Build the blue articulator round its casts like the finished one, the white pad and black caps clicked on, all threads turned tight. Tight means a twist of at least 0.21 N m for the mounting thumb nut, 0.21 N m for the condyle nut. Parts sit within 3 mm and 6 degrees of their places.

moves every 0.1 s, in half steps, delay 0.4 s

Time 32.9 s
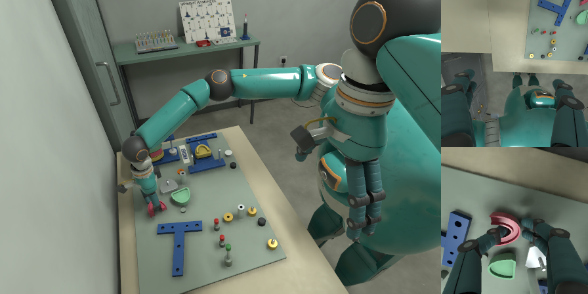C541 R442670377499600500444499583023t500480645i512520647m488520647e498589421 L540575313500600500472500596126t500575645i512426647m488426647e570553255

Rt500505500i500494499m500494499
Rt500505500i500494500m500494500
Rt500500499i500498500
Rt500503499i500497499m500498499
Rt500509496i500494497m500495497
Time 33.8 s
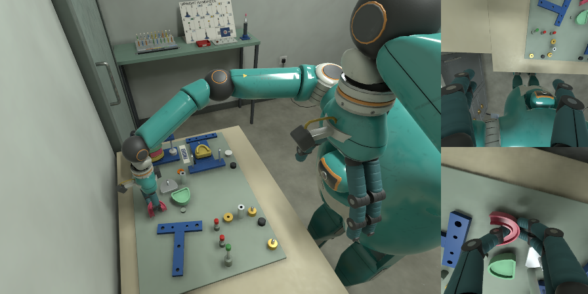C541 R442670377499600500444499583010t500484646i512512647m488512647e498589421 L540575313500600500472500596126t500575645i512426647m488426647e570553255

R503456508500502500500
R518444532500504500500m500491496
R534440557500508500500e513434579
R545442581500510500500e522430600
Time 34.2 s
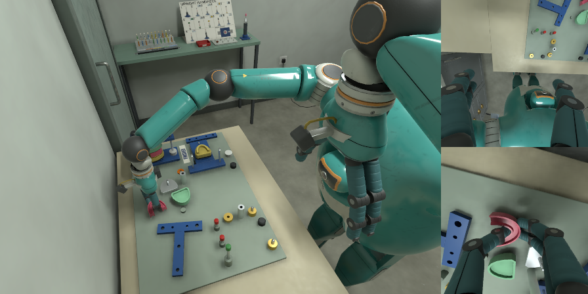C541 R442669377499600500444499583008t500487645i512512647m488512646e498589421 L540575313500600500472500596126t500575645i512426647m488426647e570553255

R554448592500512500500e533440607
R557450597502512499500
R557450597500512497500
R557454597500512497500
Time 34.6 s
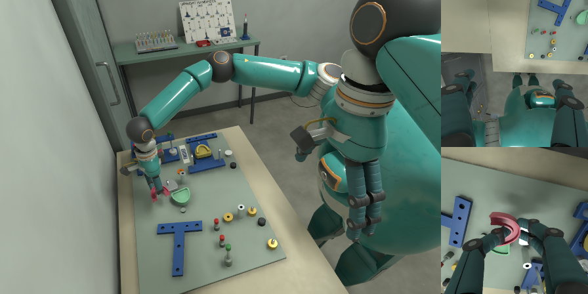C541 R447658386499600500448499585008t500487645i512512647m488512646e499579431 L540575313500600500472500596126t500575645i512426647m488426647e570553255

R557452597500512500500
R557452597500512500500
R557452597500514497500
R557456597500514497500
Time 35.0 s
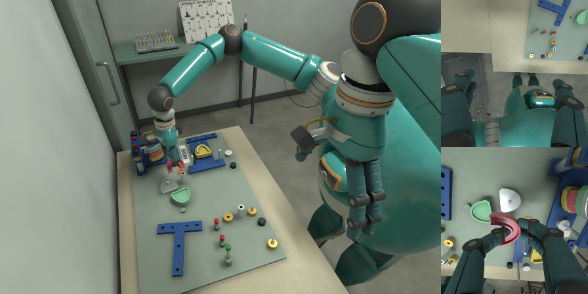C541 R459647406499600500456500590008t500487645i512512647m488512646e508568455 L540575313500600500472500596126t500575645i512426647m488426647e571552255

R554470589502512499500
R539512565502508499500
R520556538
R506578515
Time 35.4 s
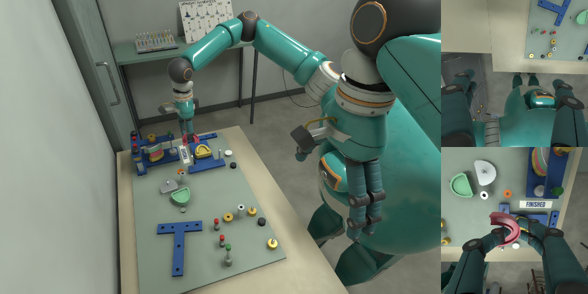C541 R472637427499600499465501594008t500487645i512512647m488512646e523565475 L540575313500600500472500596126t500575645i512426647m488426647e571552255

R500580503e486504490
R499572498e481504487
R499556498
R500536500500502500500
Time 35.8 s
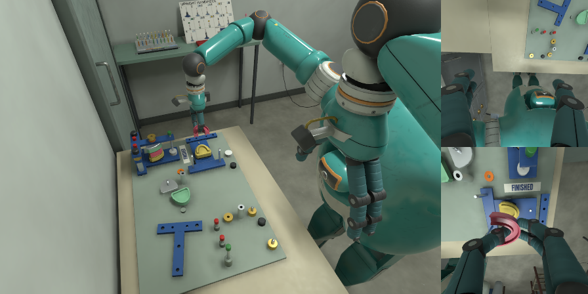C541 R479642439500600500469500595008t500487645i512512647m488512646e534567486 L540575313500600500472500596126t500575645i512426647m488426647e571552255

hold
hold
hold
hold
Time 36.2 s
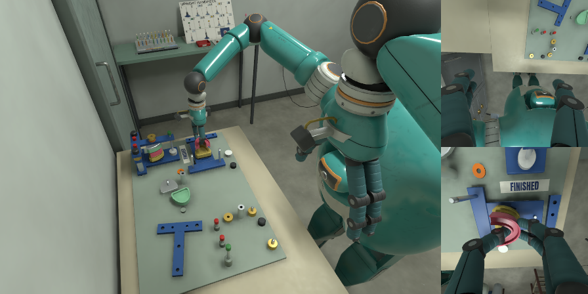C541 R479656439500600500469500595008t500487645i512512647m488512646e531569485 L540575313500600500472500596126t500575645i512426647m488426647e571552255

R501504502500498500500
R501510502498496501500
R503514500
R503514500
hold
